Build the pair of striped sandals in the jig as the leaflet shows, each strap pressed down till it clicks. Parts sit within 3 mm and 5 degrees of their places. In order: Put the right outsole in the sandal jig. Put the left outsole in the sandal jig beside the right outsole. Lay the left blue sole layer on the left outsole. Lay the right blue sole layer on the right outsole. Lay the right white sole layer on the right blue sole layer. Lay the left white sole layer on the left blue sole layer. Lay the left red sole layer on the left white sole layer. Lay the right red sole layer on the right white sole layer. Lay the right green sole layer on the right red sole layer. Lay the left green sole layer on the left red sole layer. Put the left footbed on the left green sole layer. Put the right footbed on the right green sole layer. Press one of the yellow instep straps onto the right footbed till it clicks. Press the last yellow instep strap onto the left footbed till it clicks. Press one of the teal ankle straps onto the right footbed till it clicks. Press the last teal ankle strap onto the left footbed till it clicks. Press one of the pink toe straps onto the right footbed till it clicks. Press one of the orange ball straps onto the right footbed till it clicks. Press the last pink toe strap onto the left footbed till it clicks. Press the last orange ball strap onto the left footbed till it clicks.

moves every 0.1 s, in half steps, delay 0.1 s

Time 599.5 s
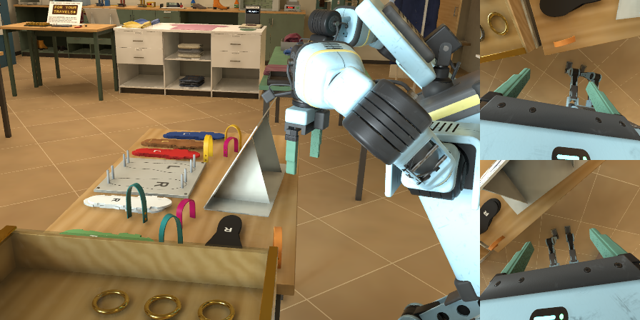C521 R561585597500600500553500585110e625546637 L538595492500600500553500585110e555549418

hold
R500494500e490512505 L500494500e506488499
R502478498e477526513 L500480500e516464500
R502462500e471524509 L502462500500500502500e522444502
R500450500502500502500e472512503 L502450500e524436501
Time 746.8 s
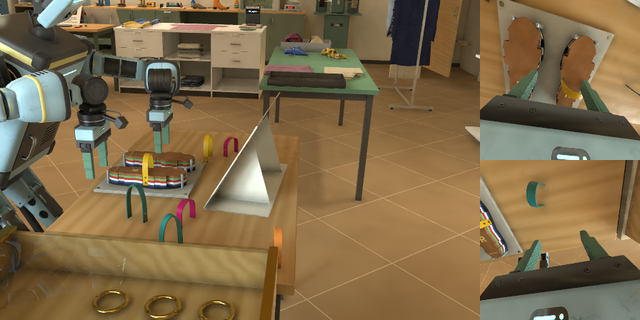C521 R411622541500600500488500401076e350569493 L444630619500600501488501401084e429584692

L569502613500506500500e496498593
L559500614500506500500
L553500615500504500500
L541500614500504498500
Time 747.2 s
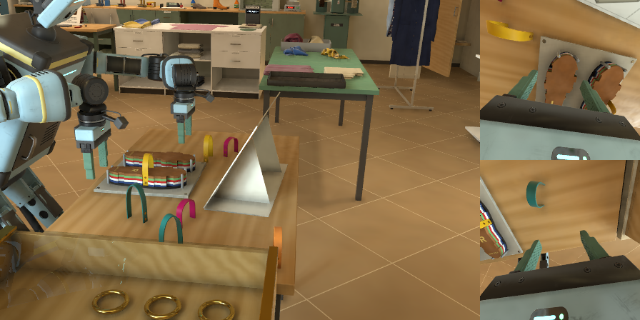C521 R411622541500600500488500401076e350569493 L458630644500600500484500401084e428584712

L528500612500506498500
L517502597e476492573
L510504575502502500500
L505508542502502500500
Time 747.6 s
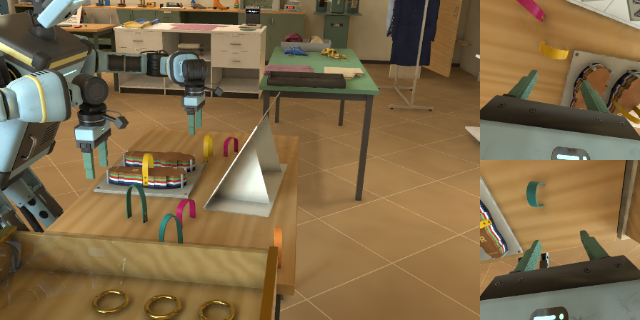C521 R411622541500600500488500401076e350569493 L464630666501600500481500402084e423584730

L502512516
L500510504
L500506502
hold
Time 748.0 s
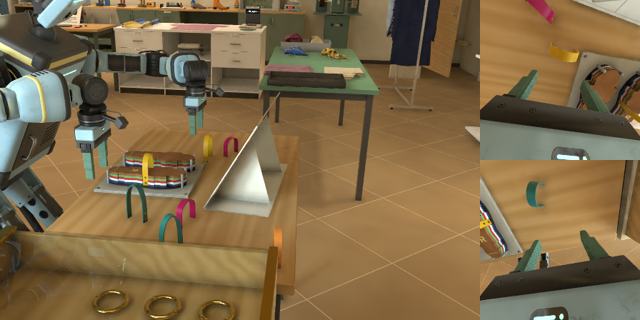C521 R411622541500600500488500401076e350569493 L464632670501600500480500402084e421584734

L500502500
hold
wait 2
L504506500500498500500
L510514499498496502500
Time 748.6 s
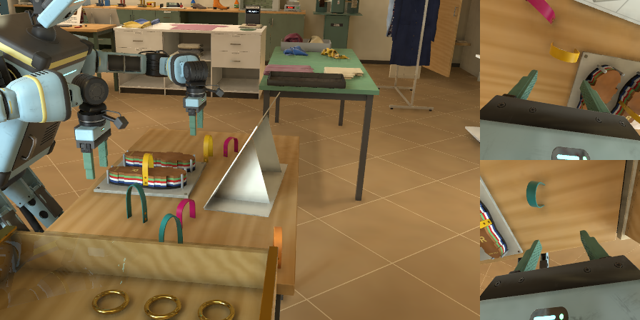C521 R411622541500600500488500401076e350569493 L465633670501600500480500402084e421584734

L524534495498496502500
L535550492
L539560492
L536556494
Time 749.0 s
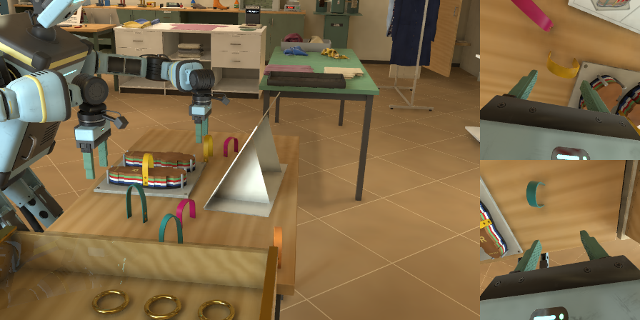C521 R411622541500600500488500401076e350569493 L470641669499600500483499402084e422588731

L524540495
L510520497
L502508500
hold
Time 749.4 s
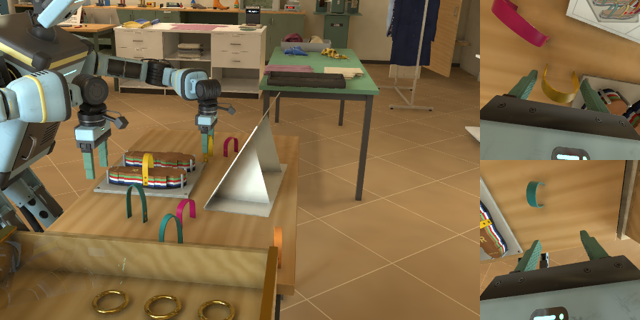C521 R411622541500600500488500401076e350569493 L475648668500600499482499402084e423592726

hold
L500500500500500500469
hold
hold
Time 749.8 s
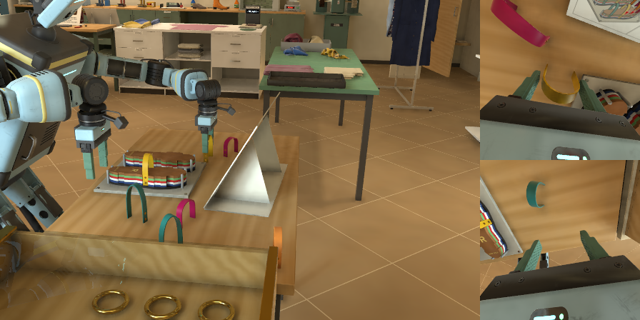C521 R411622541500600500488500401076e350569493 L475649668500600499482499402067e423592726

hold
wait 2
L500490498
L493476495
L476448482500498500500
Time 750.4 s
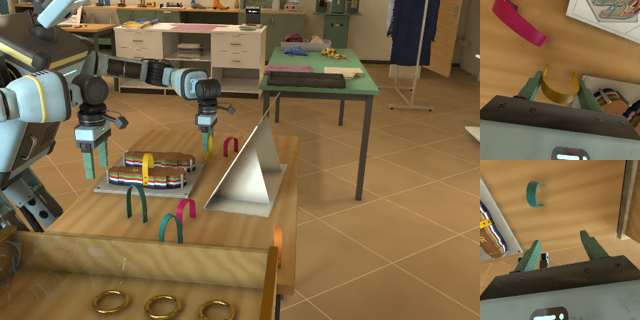C521 R411622541500600500488500401076e350569493 L474647668500600499482499402065e423591726

L454426469500496500500e505466506
L428428449500496500500e504468502
L407448436502494500500e505482491
L395472427502494500500e508496479
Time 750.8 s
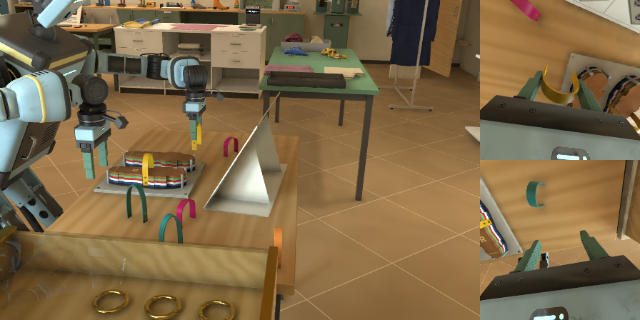C521 R411622541500600500488500401076e350569493 L462633659501600500485500401065e424586727

L393490427500494502500e509504471
L407500436500494502500
L424502448500494502500
L450504467
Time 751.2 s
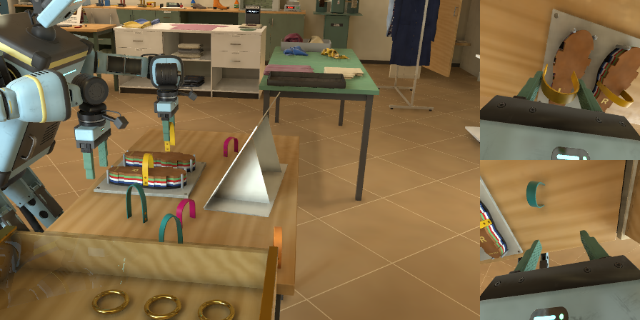C521 R411622541500600500488500401076e350569493 L441631645501600501490501401065e426586721

L474504483
L491508493
L498510498
L500508500
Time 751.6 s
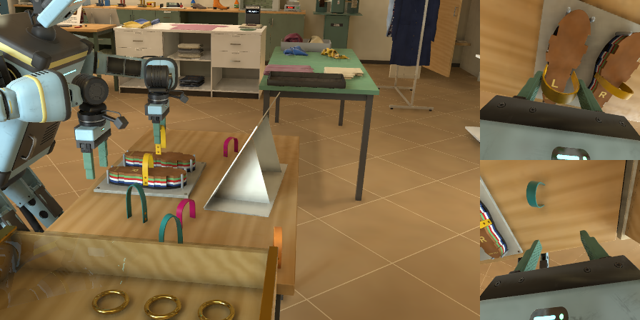C521 R411622541500600500488500401076e350569493 L436632642500600501491501400065e426587718

hold
hold
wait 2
L500504500
L500510500498500500500
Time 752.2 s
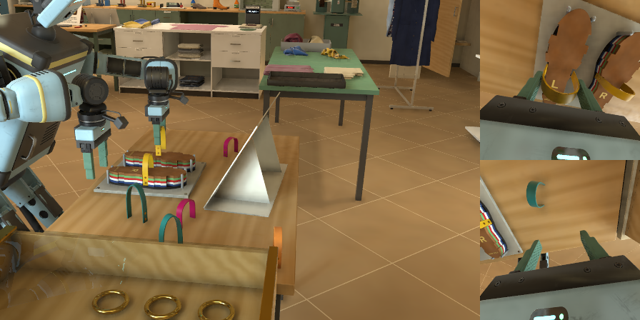C521 R411622541500600500488500401076e350569493 L436633642500600500491500400065e426588718

L500514502
L500512502
L500512500
L500514500
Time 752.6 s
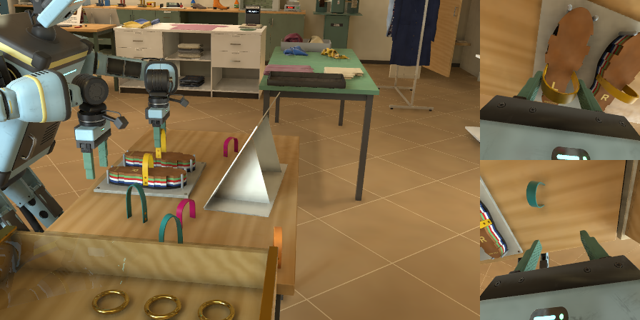C521 R411622541500600500488500401076e350569493 L436636642500600499491499400065e426589718

L500516500
L500514500
L500514500
L500514500
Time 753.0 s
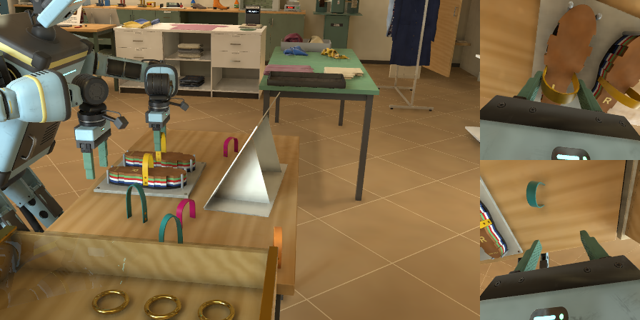C521 R411622541500600500488500401076e350569493 L436639642500600500491500400065e425591719

L500514500
L500512500
L500512500
L500514500
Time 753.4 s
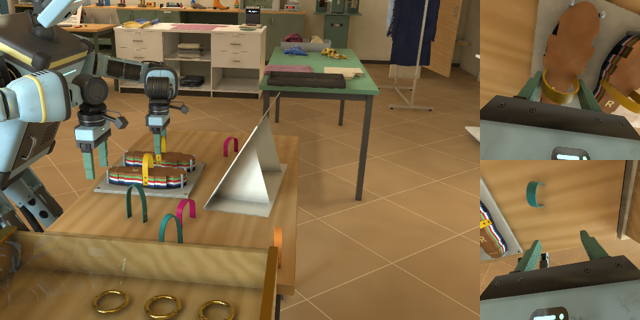C521 R411622541500600500488500401076e350569493 L436642642500600499491499400065e425593719

L500514500
L500514500
L500514500
L500514500
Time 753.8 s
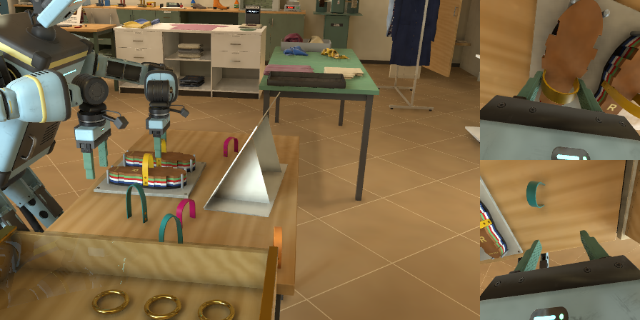C521 R411622541500600500488500401076e350569493 L436644642500600499491499400065e425594719

L500518500
L500520500
hold
hold
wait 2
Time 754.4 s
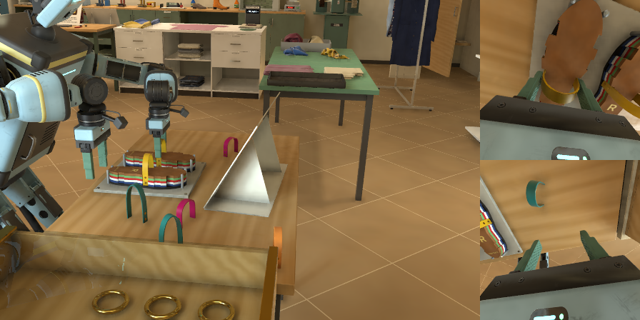C521 R411622541500600500488500401076e350569493 L436645642501600499491500400065e425594719

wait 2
R504500502500504500500 L500510500
R508500503500512500500 L500504500500500502516
R517500508500532500500 L500502500
R526500513500552500500 L500502500500500500500
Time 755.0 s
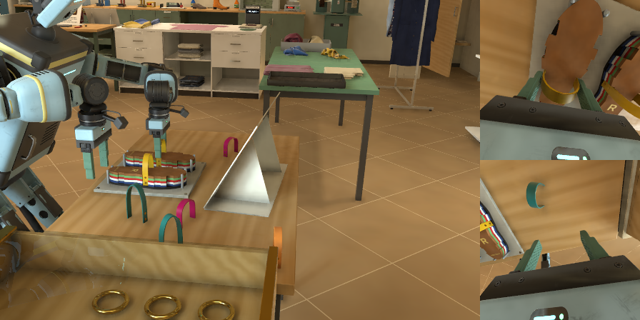C521 R412622541500600500484500401076e351569493 L436645642500600499491499400066e425595719

R532500521500570500500 L498494500
R537500522500580500500 L498482500
R541500524500586500500e546486517 L500456500
R541500524500586500500 L500430504
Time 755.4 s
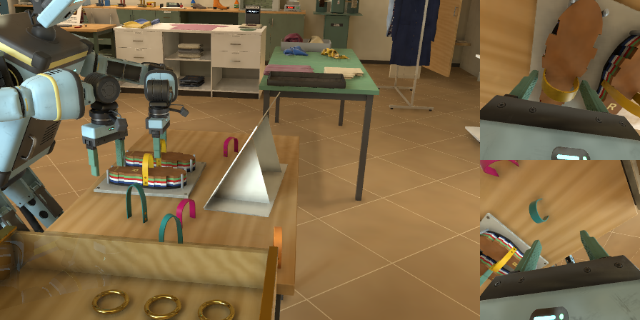C521 R418622545500600500438500421076e359568496 L435643642500600499491499400081e425594719

R541498524500586500500 L500416516
R539498524500586500500 L500416534
R539500524500588500500 L497442567e486466558
R539500524500586498500 L494470597500502500500e470480590
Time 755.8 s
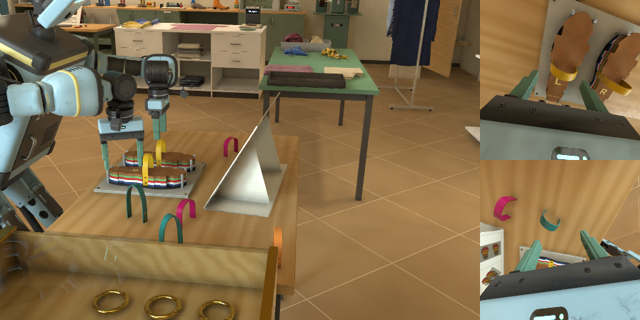C521 R427622551499600500403499475076e369566500 L435627645501600499491499400081e426586721

R537500524500580498500 L493488617e453492608
R532502521500570500500 L494498627e440496611
R524514514500550500500 L494502629e428494610
R515526506500530500500 L494502629502502500500
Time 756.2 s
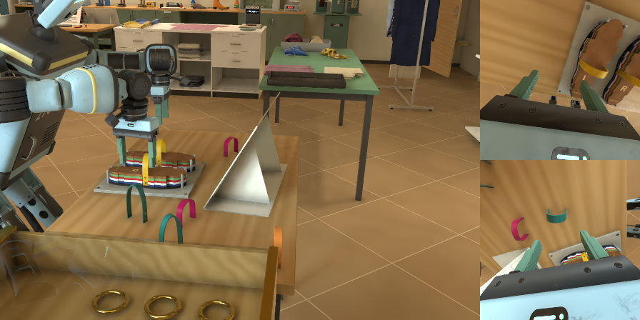C521 R435622556500600500406500534076e377565505 L434622670501600499490499401081e416583744

R506532503 L494500627
R502530502 L491500624
R498520500 L492500612
L496500591500502500500
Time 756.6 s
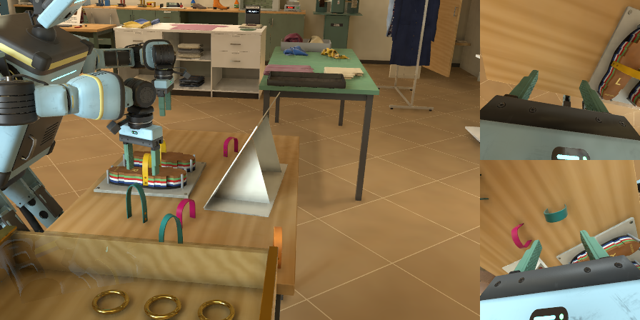C521 R437628557500600500411500546076e379567506 L433623698501600499489499401081e396582765

R500502498 L498500559
L499500526
L501502508
R500500500500502500500 L500502504
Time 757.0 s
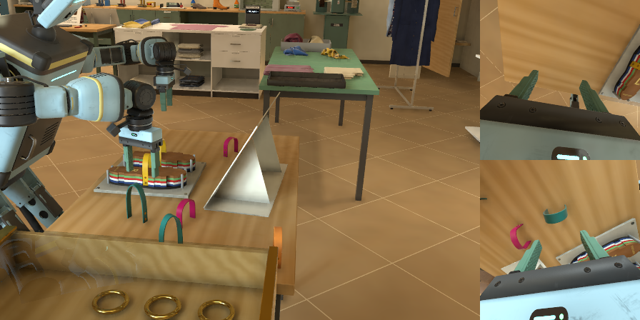C521 R437629557500600500411500546076e379567506 L432623711501600499488499401081e385580773

L500500502
hold
L500500500
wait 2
R502504498500496500500
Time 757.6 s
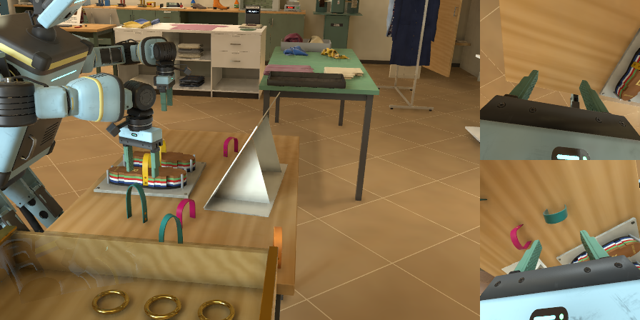C521 R437629557500600500412500547076e379567506 L432623712501600499488499401081e385580773

R501510492500492500500
R496526484
R491542477502496500500e485514488
R487556473e480516486 Le500496500
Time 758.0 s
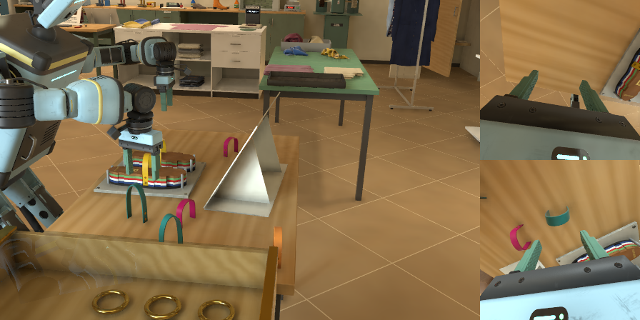C521 R437632555500600500410500544076e378569506 L432623712501600499488499401081e385580773

R487560473500500498500
R490556479
R493550487
R497530494
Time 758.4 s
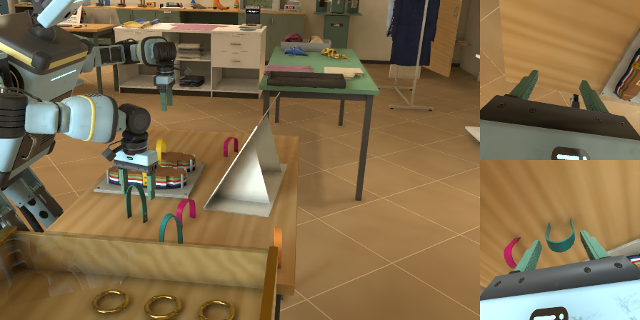C521 R434645549500600500410500543076e374573503 L432623712500600499488499401081e385579773

R500516498
hold
hold
R500500500500500500468
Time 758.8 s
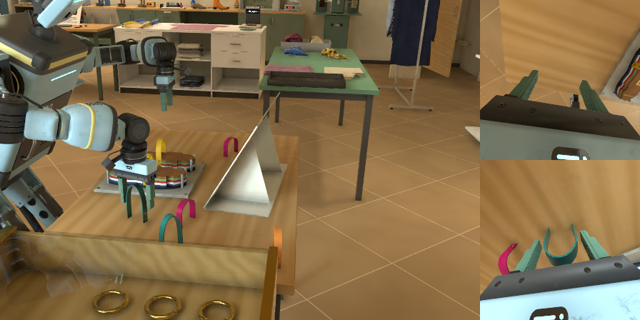C521 R434649549500600500410500543076e374575503 L432623712501600499488499401081e385579773

hold
hold
hold
hold
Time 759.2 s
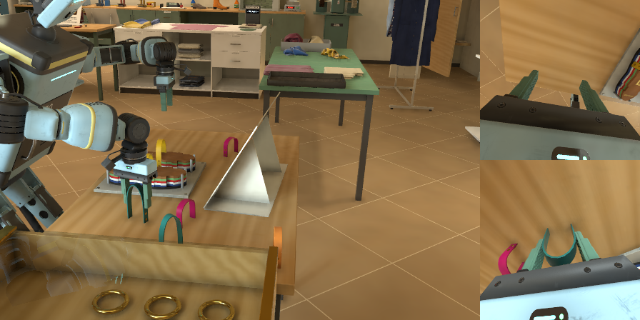C521 R434649549500600500410500543057e374575503 L432623712501600499488499401081e385579773

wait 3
R498488502500498500500
R497472508500494500500
R491444525500478500500
R481424544500458502500
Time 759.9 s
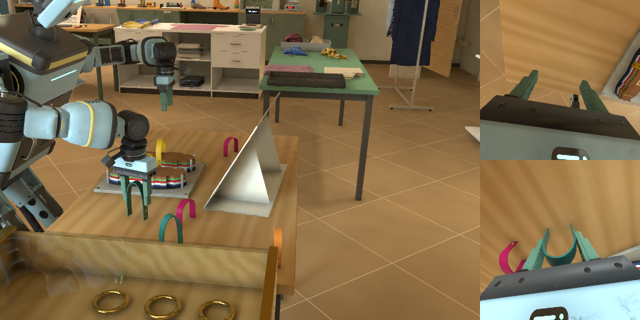C521 R434646549501600500409501541057e374574503 L432623712501600499488499401081e385579773

R471430570500434502500e517468512
R465450586500418500500e528470521
R462474595498410500500e539480530
R462492599500408502500e551490541
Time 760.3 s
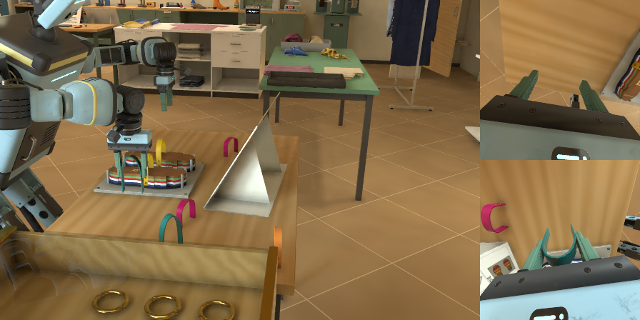C521 R428632563500600500400500496057e377568505 L432623712500600499488499401081e385580773

R462502599500408502500e553496545
R462502597500408500500e554498548
R462500597502408500500e554498556
R462502595502410502500e553496559
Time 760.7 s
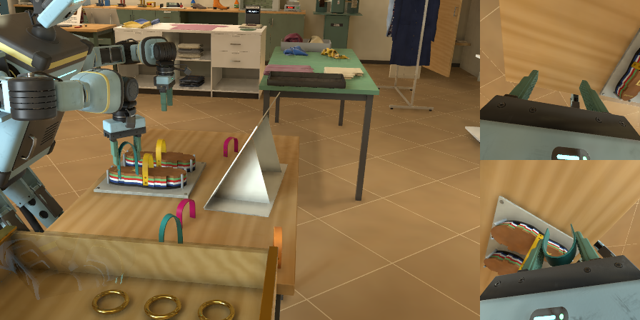C521 R420631585500600500427500432057e389566515 L432623712501600499488499401081e385579773

R467500586502418500500
R472500573500432500500
R481502548500454500500
R490504523500476500500
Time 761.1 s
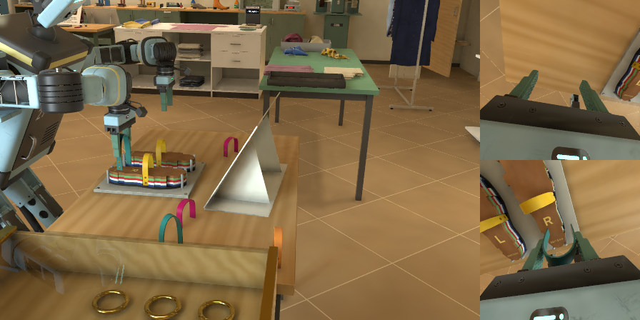C521 R412631604500600501481500402057e400565528 L432623712501600499488499401081e385579773

R497508508
R500510502
R500508500
hold
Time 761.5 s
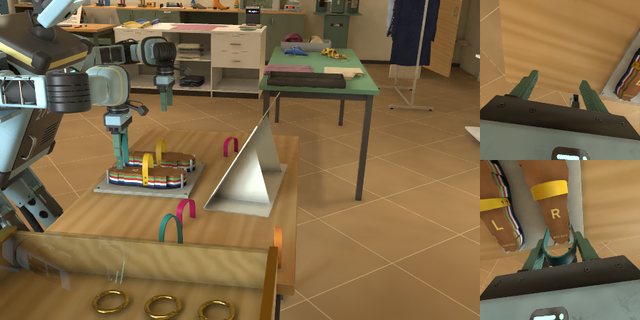C521 R411632608500600501491501400057e402567531 L432623712501600499488499401081e385579773

hold
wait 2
R502504500
R502508502
R500512504
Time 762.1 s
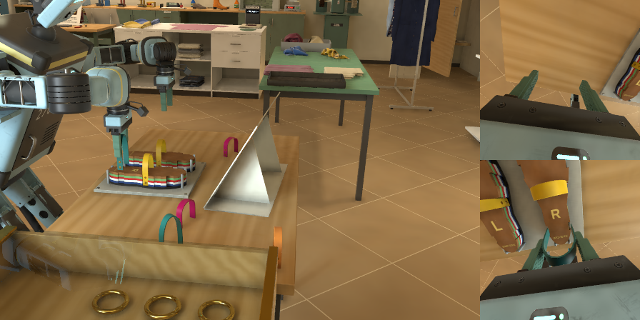C521 R411633608500600501491501400057e402567531 L432623712501600499488499401081e385579773

R498514504
R500514502
R500514500
R500514498
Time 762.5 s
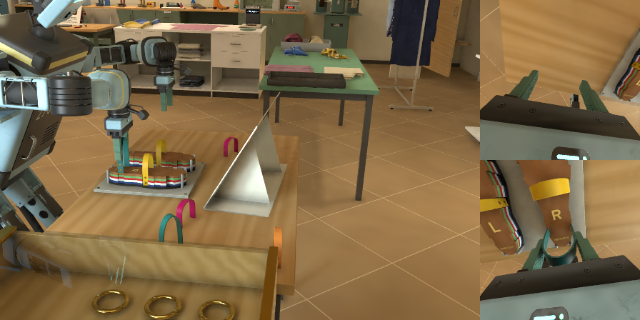C521 R411636608500600501491500400057e402569532 L432623712501600499488499401081e385579773

R500514500
R500512500
R500512500
R500514500
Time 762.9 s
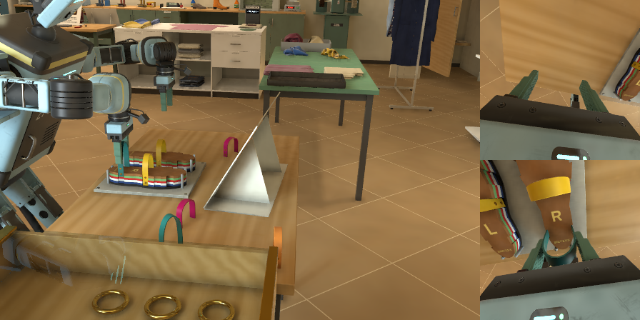C521 R411639608500600501491501400057e402570532 L432623712501600499488499401081e385579773

R500514500
R500514500
R500514500
R500514500
